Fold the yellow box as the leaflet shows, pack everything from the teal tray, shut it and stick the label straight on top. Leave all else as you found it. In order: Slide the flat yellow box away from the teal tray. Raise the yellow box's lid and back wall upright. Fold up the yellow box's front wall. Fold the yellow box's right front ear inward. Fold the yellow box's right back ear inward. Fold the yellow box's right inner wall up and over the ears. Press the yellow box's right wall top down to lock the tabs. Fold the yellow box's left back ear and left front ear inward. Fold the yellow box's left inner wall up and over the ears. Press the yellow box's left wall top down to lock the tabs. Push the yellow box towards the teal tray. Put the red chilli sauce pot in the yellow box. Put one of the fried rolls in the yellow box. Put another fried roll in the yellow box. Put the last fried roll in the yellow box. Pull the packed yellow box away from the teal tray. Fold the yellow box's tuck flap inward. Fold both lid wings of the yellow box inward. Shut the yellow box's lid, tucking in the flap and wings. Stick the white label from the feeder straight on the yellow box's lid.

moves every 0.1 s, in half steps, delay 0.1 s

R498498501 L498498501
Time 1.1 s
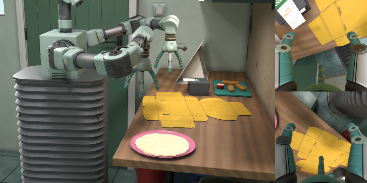C516 R506611630500600500504500600142t500418647i571541647m429541647e482570567 L545606722500600500496500400142t500582647i571459647m429459647e499553776

B495502495
B483506483
B468513468
B456518456
B451520452
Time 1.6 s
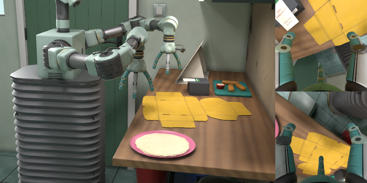C516 R496612628499600500509500600142t500418647i571541647m429541647e471570567 L541606717499600500491500400142t500582647i571459647m429459647e497553774

B455518455
B466514467
B483507483
hold
hold
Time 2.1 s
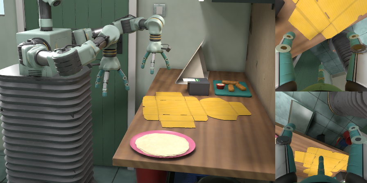C516 R471611627500600500520500598142t500418647i571541647m429541647e437570568 L525605711500600500480500402142t500582647i571459647m429459647e490554770

hold
hold
hold
hold
hold
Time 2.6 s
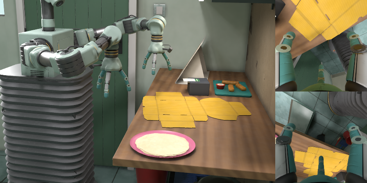C516 R472611626500600500520500598142t500418647i571541647m429541647e438570568 L526605710500600500480500402142t500582647i571459647m429459647e490553771

hold
hold
hold
hold
hold
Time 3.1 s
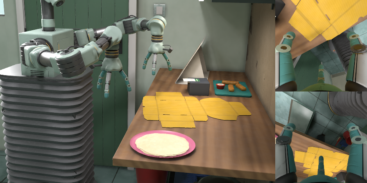C516 R473612626500600500520500598142t500418647i571541647m429541647e438570568 L527606710500600500480500402142t500582647i571459647m429459647e490553770

R498490501e503492501 L498490501e501494495
R498474501e503478501 L498476501e501480495
R498454501e503460501 L498454501e501460495
R498436501e504444502 L498436501e500444493
R498430501e504438502 L497430502e500438493
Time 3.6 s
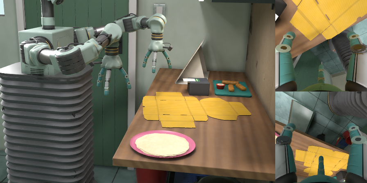C516 R473608626500600500520500598142t500418647i571541647m429541647e438567568 L527602710500600500480500402142t500582647i571459647m429459647e490551770

R498434501e504440502 L497434502e500442493
R498444501e503448501 L497444502e503450494
R498448501e503448501 L498448501e503450494
R498456501e503454501 L498456501e504454495
R497468502e500464500 L498468501
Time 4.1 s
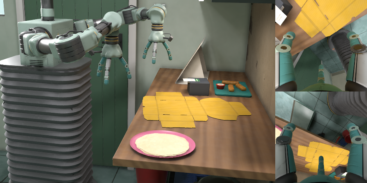C516 R473596626500600500520500598142t500418647i571541647m429541647e438556568 L527590710500600500480500402142t500582647i571459647m429459647e490540770

Re503484501 Le504484495
hold
hold
hold
R498498501
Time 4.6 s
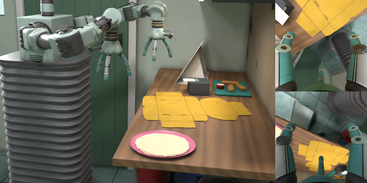C516 R473593626500600500520500598142t500418647i571541647m429541647e438552568 L527587710500600500480500402142t500582647i571459647m429459647e490535770

hold
R500498500t500503500i497498500m503498500 L497498499t500497500i497502500m503502500
R511500499498496497500t500512500i490494500m510494500 L505502497498500497500t500488500i490506500m510506500
R526504497498492492500i490494500m510494500 L514506492498498492500t500488500i490506500m510506500
R545508495497486486500t500510500i491495500m509495500 L524514486497498486500t500490500i490505500m510505500
R564512491496482481500t500507499i491495499m509495499 L533520481495496482500t500493500i491505500m509505500
R579518489494476478500t500506500i491495500m509495500 L542526476494496478500t500494500i490506500m510506500
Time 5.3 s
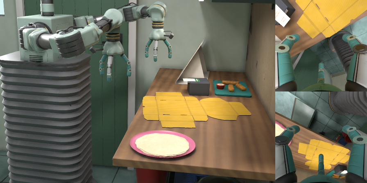C516 R476594626503600499517500599123t500430647i560535647m440535647e438552568 L529588709503600499480500402124t500570647i560465647m440465647e490536770

R589520486494474473500t500505500i491495500m509495500 L550530474492496474500t500495500i491506500m509506500
R593522486493472472500t500506500i490494500m510494500 L555534471491496473500t500494500i491506500m509506500
R595522485493472472500t500507500i490494500m510494500 L558536469490496471500t500493500i490506500m510506500
R597522484493472472500t500508500i490494500m510494500 L560536468492494470500t500492500i490505500m510505500
R598522486492470470500t500508500i490494500m510494500 L560536468492494470500t500492500i490505500m510505500
